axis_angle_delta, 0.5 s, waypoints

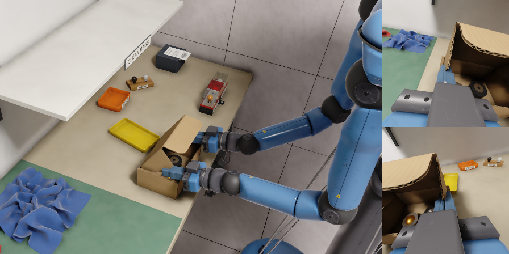R 540 -36 107, 97 2 -23, 2 -100 0, 6. L 535 157 106, 97 1 -23, 1 -100 0, 2. Base. Camera 217 1036 1085, 22 -74 -64, -93 -36 11

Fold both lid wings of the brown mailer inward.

right position: 0.0 -0.2 -0.3; rotation: -0.52 -0.12 0.84 2.2; gripper: 2.2
left position: 0.0 0.2 -0.3; rotation: 0.52 -0.06 -0.85 1.7; gripper: 0.0
base: 0.0 0.0 0.0
